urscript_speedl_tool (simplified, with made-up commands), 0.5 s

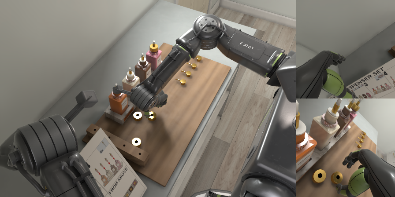R 7 849 630, 0 100 1, 39 -1 92, 51, tips 15 13 124, 24 80 125, 6 80 125, -10 40 66, -21 39 60. L -216 509 242, 0 100 0, 86 0 -51, 96, tips 15 12 123, 21 -106 124, 4 -106 125, -13 -107 122, -28 -104 102. Base. Camera 920, -1 78 63, 100 1 0

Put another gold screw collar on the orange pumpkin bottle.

right: speedl(in_tool([-0.002, -0.002, 0.019, 0.00, 0.00, 0.00]), a=5)
right: rq_move(118)
right: set_thumb([0.000, 0.000, 0.000])
right: set_index([0.000, 0.000, 0.000])
right: set_middle([0.000, 0.000, 0.000])
right: set_ring([0.000, 0.000, 0.000])
right: set_little([0.000, 0.000, 0.000])
left: speedl(in_tool([0.001, 0.000, 0.000, 0.00, 0.00, 0.00]), a=5)
left: rq_move(0)
left: set_thumb([0.000, 0.000, 0.000])
left: set_index([0.000, 0.000, 0.000])
left: set_middle([0.000, 0.000, 0.000])
left: set_ring([0.000, 0.000, 0.000])
left: set_little([0.000, 0.000, 0.000])
set_base([0.000, 0.000, 0.000])
